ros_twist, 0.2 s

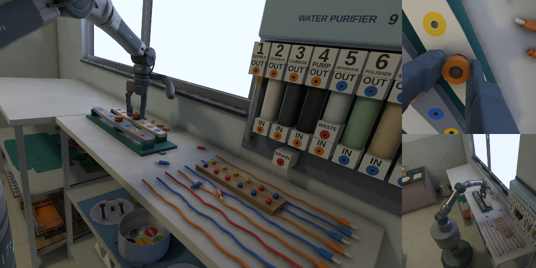R 560 459 909, 1 1 -100, 90 -43 0, 32. Base. Camera 292 -493 1197, 50 80 -33, 87 -48 15

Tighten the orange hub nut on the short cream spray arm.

twist: {linear: {x: -0.007, y: -0.009, z: 0.001}, angular: {x: -0.02, y: -0.03, z: -0.59}}
gripper: {position: 0.020}
cmd_vel: {linear: {x: 0.000, y: 0.000}, angular: {z: 0.00}}
